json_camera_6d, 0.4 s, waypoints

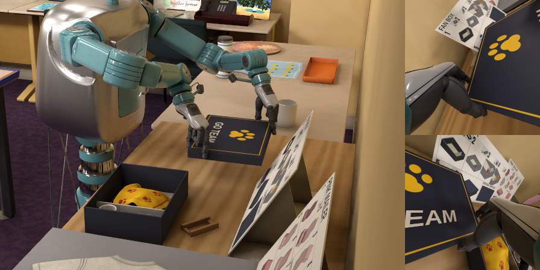R -14 41 1842, -3 92 38, 52 34 -78, 48, tips 13 4 126, 13 89 127, 6 45 63. L 207 -28 2028, -3 92 38, -52 -34 78, 48, tips 13 -4 125, 13 -88 128, 6 -45 63. Base. Camera 865, 2 -93 -38
{"right": {"position": [-0.014, 0.041, 1.842], "rotation": [0.852, -0.180, 0.491, 0.522, 0.340, -0.782], "gripper": 0.048, "thumb": [0.013, 0.004, 0.126], "index": [0.013, 0.089, 0.127], "middle": [0.006, 0.045, 0.063]}, "left": {"position": [0.207, -0.028, 2.028], "rotation": [-0.851, 0.181, -0.493, -0.524, -0.339, 0.781], "gripper": 0.048, "thumb": [0.013, -0.004, 0.125], "index": [0.013, -0.088, 0.128], "middle": [0.006, -0.045, 0.063]}, "base": [0.000, 0.000, 0.000]}

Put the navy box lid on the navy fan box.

{"right": {"position": [-0.031, 0.049, 1.813], "rotation": [0.852, -0.181, 0.490, 0.522, 0.339, -0.783], "gripper": 0.033, "thumb": [0.020, 0.012, 0.127], "index": [0.015, 0.082, 0.129], "middle": [0.006, 0.045, 0.063]}, "left": {"position": [0.184, -0.017, 1.994], "rotation": [-0.854, 0.175, -0.491, -0.520, -0.336, 0.785], "gripper": 0.033, "thumb": [0.019, -0.017, 0.126], "index": [0.014, -0.086, 0.128], "middle": [0.006, -0.045, 0.063]}, "base": [0.000, 0.000, 0.000]}
